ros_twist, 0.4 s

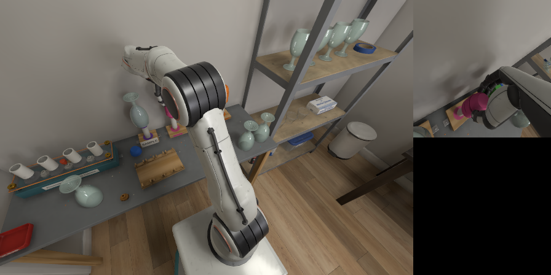R 733 -1 242, -1 2 -100, 49 -87 -3, 50, tips 22 30 177, 34 101 178, 9 102 177, -15 61 79, -31 59 72. Base. Camera 12 123 763, 58 -28 -76, -44 -90 0

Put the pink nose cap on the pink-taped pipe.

twist: {linear: {x: 0.000, y: 0.000, z: -0.029}, angular: {x: 0.00, y: 0.00, z: 0.00}}
gripper: {position: 0.050}
thumb: {thumb_x: -0.010, thumb_y: -0.119, thumb_z: 0.038}
index: {index_x: 0.008, index_y: 0.066, index_z: 0.017}
middle: {middle_x: 0.001, middle_y: 0.057, middle_z: 0.017}
ring: {ring_x: 0.000, ring_y: 0.000, ring_z: 0.000}
little: {little_x: 0.000, little_y: 0.000, little_z: 0.000}
cmd_vel: {linear: {x: 0.000, y: 0.000}, angular: {z: 0.000}}
